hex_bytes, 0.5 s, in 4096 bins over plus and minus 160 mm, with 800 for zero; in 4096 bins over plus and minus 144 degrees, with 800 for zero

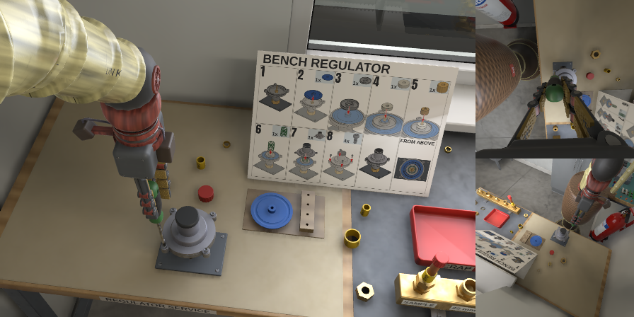R -137 693 452, 0 100 1, 12 0 99, 30. Camera 950, 0 79 61, 100 -1 0

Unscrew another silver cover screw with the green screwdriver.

7FA8088007FF80346FD73
